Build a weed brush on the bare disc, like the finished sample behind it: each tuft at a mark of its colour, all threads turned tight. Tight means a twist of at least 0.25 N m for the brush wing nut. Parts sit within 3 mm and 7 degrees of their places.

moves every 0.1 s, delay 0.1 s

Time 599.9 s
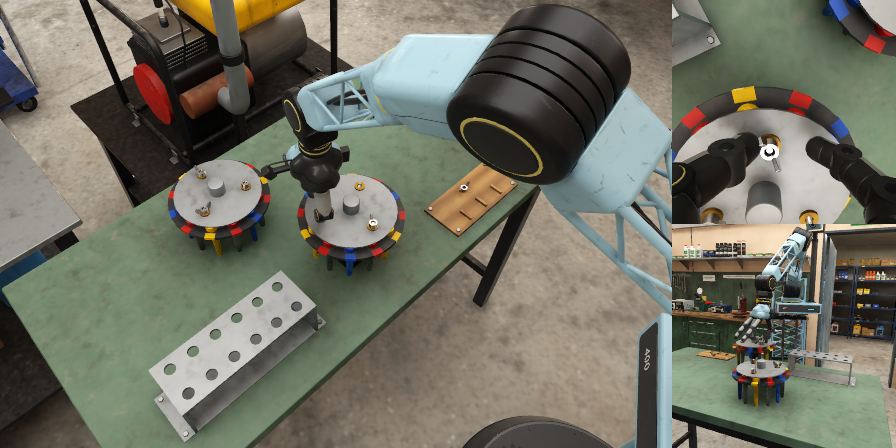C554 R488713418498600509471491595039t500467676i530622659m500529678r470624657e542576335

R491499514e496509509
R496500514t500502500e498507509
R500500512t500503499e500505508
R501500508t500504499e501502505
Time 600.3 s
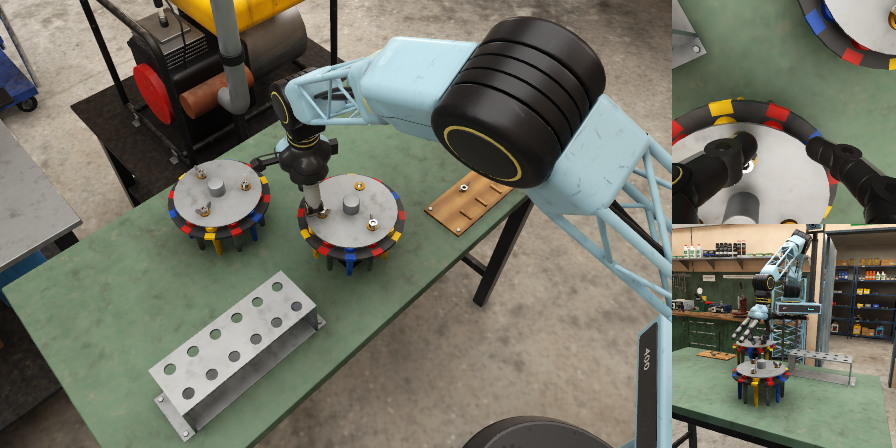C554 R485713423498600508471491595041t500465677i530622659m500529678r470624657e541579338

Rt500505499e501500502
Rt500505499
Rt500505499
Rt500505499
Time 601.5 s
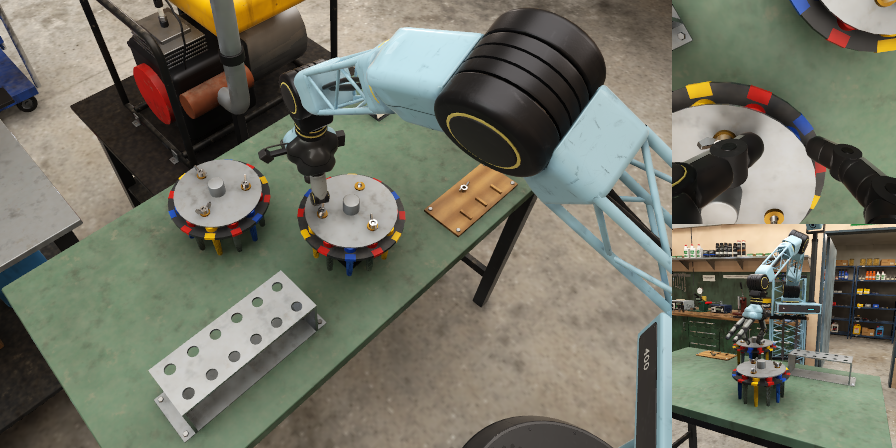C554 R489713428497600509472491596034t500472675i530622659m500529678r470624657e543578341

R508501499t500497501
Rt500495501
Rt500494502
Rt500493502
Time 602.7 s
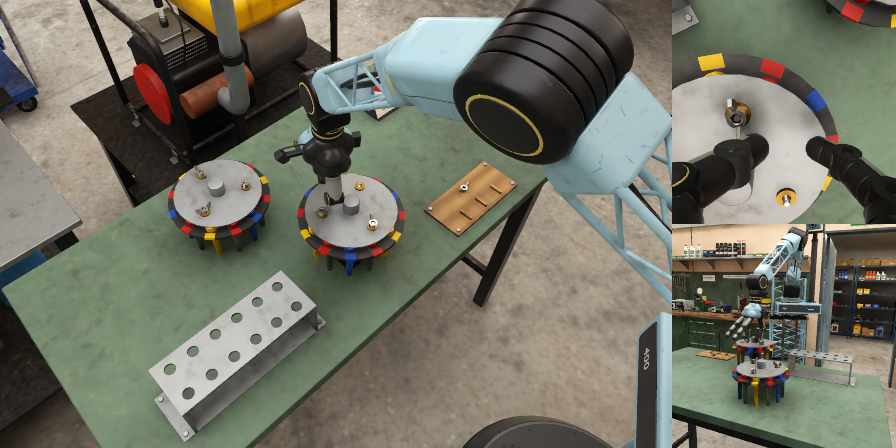C554 R496712426497600509472490596030t500476674i530622659m500529678r470624657e546574339

Rt500480504
Rt500478505
R500503494t500477505
R494503501t500475505
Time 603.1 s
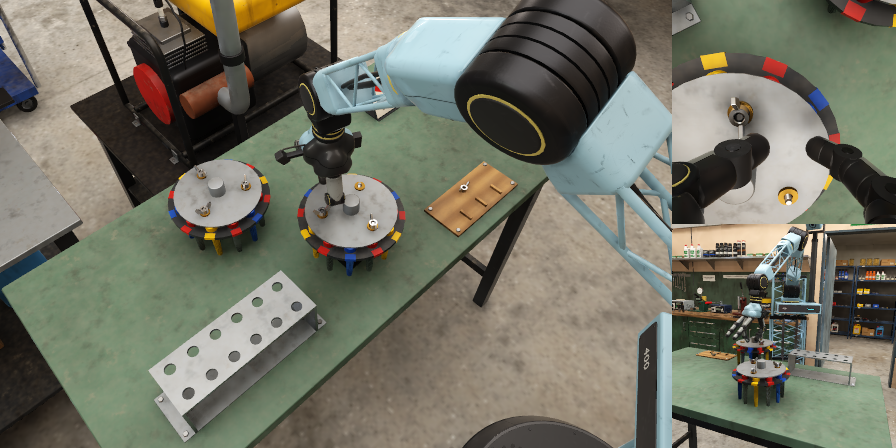C554 R496712426497600509472490595031t500475674i530622659m500529678r470624657e546574339

R489502508t500489504i500502498m500497500
R491492507t500502501m500494499
R500481503t500511499m500491499
R524478508500498501500i500503497m500494500
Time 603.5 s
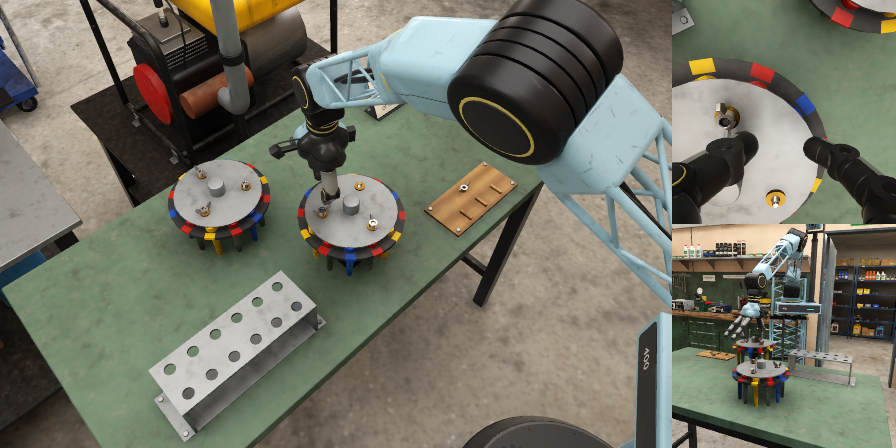C554 R493709428498600508471491595031t500470677i530621660m500524678r470624657e546575341

R543488516500496501500t500508499m500495500e520482510
R553498523500495500500t500506499m500496500
R552502522500495500500t500507498i500502498m500491497r500498501
R552504521500494500500t500502500i500504497m500499500r500501500
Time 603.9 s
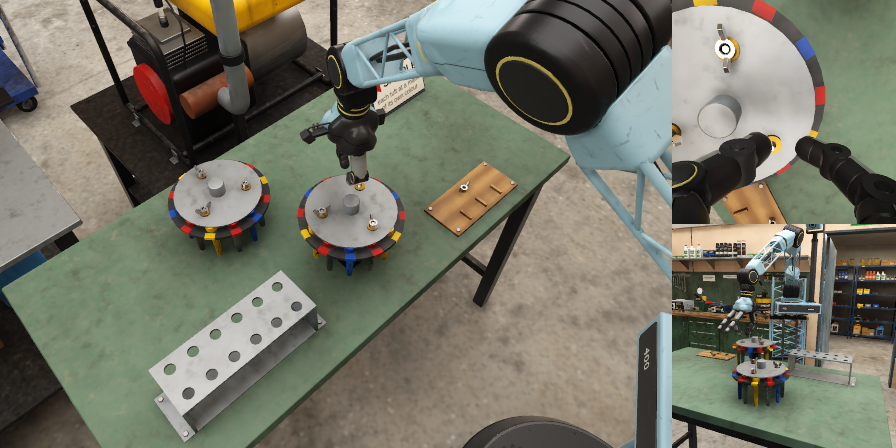C554 R512706436497600508465491593016t500479676i530621660m500518678r470624657e555567346

R552510521500494500500t500503499m500497499
R549518520499493499500t500508497i500501499m500490496r500497503
R547523518499493499500t500501500i500502498m500499500r500500501
R546526518499492499500t500505498i500497503m500494498r500496504
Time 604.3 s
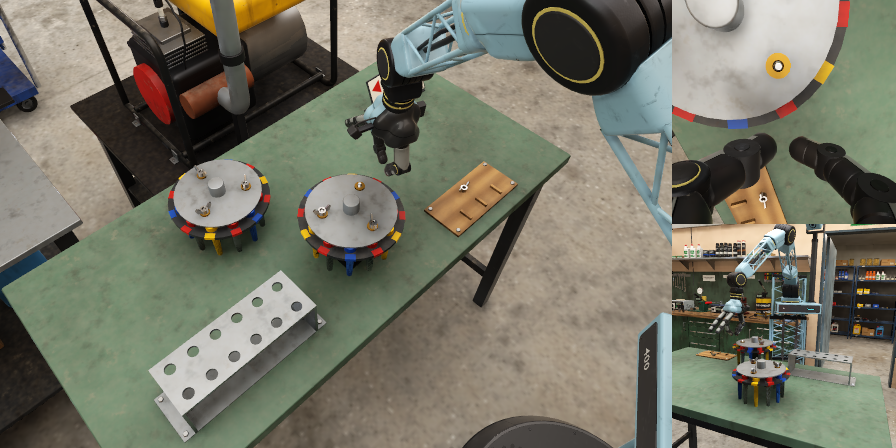C554 R535713445496600507455492589004t500484674i530623658m500512675r470623659e564566356

R546527519499493499500t500496502i500502498m500507503r500502498
R545527519499493499500i500501499
R545526519499493499500
R546527518499492499500r500505496
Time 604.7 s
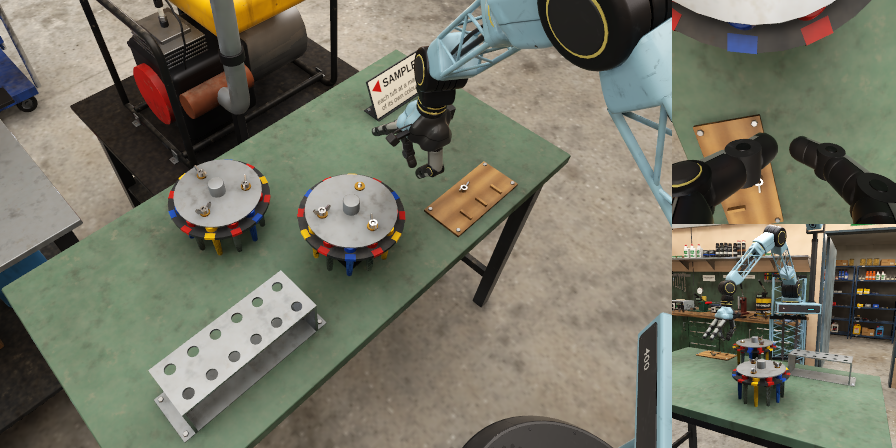C554 R553724452497600505446494584013t500481676i530624657m500517678r470620661e571570369

R546527518498492499500r500505496
R546527519498493499500
R545527519499493499500r500501499e520518531
R544526519499493499500e520518528
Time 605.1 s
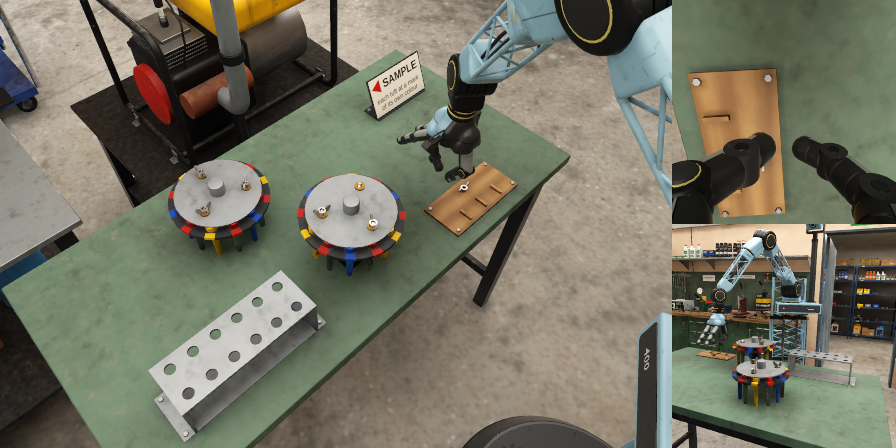C554 R572735460498600502437497577013t500481676i530624657m500517678r470624658e580576382

R541525516499493499500e520518527
R532519513499495499500
R521512508499497499500r500502498
R509505504
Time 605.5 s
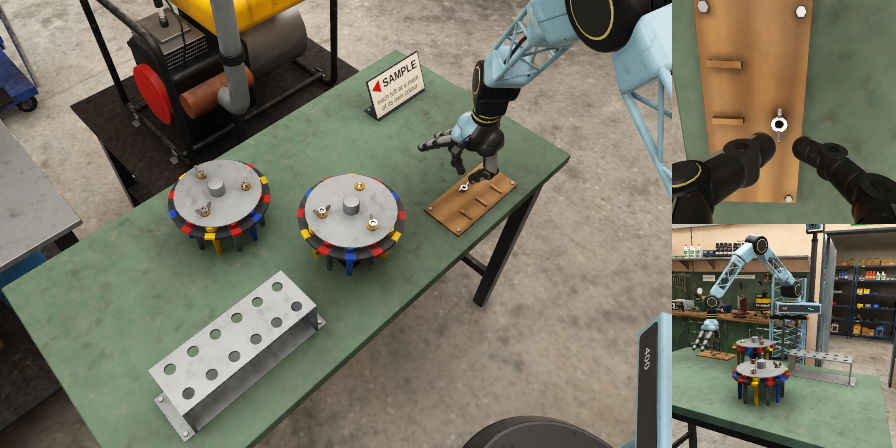C554 R583742464500600500432500573013t500481676i530624657m500517678r470623658e587582391

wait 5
R501500500
hold
hold
hold
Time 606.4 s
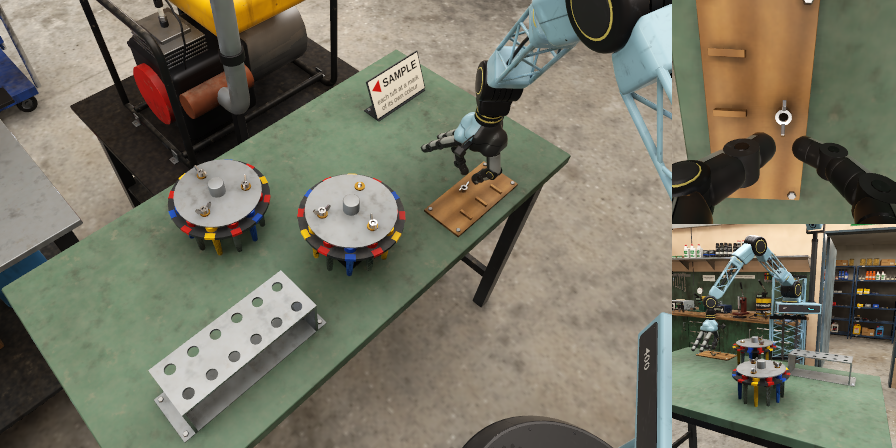C554 R584743464500600500432500573013t500481676i530624657m500517678r470623659e587583391

R501508500
R501515500500501500500
R501519500
R500515500500501500500t500502500m500499500r500502498
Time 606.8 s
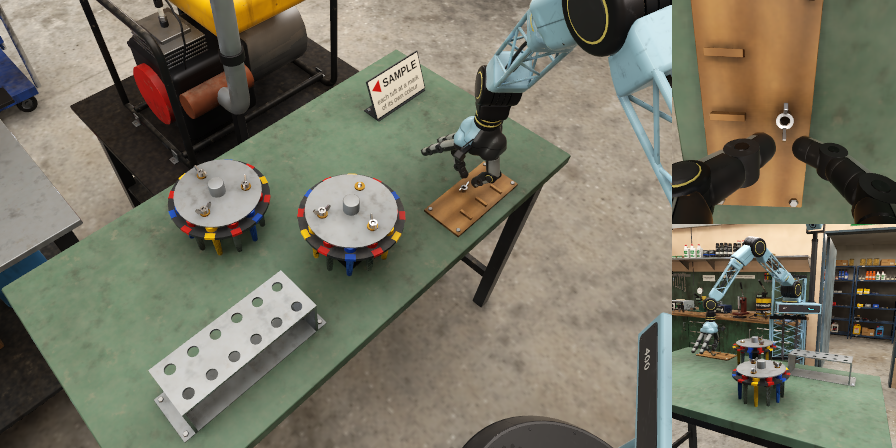C554 R584748464500600500433500574013t500481676i530624657m500517678r470623659e587586393

R500509499t500505500m500496500
R500503500
R500501500t500505500m500496500
Rt500505500m500496500
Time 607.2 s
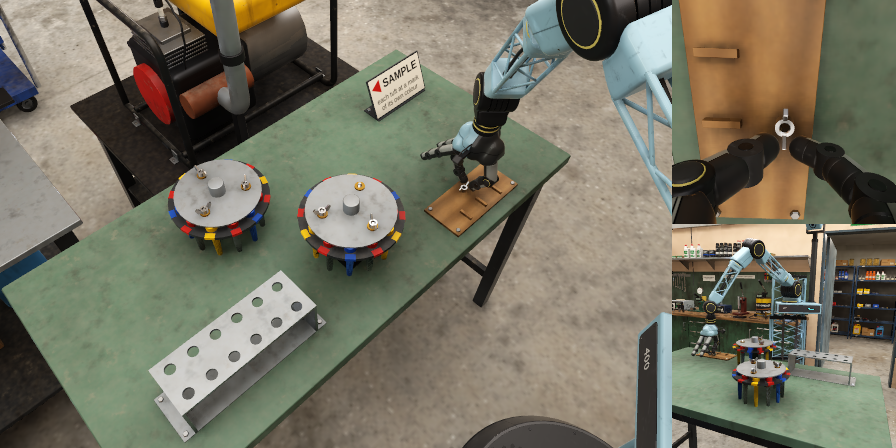C554 R584750464500600500433500574006t500485676i530624657m500514678r470622660e587588394

Rt500505500m500496500
Rt500505500m500496500
Rt500501499m500498499
Rt500504497i500496503m500492496r500501499
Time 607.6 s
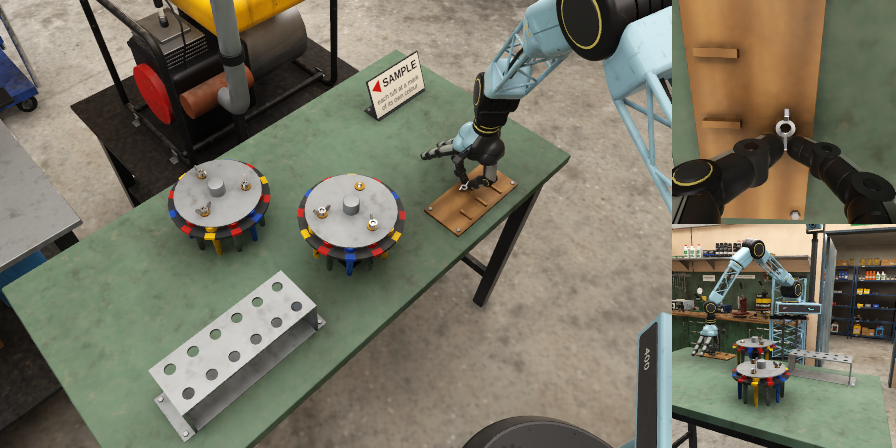C554 R584750464500600500433500574001t500488676i530624657m500512678r470622660e587588394

R500498500t500507496i500493506m500487494r500496503
R500494500t500509496i500493506m500486494r500492506
R500482500i500492506r500492507
R497470498500501500500i500492506r500495504
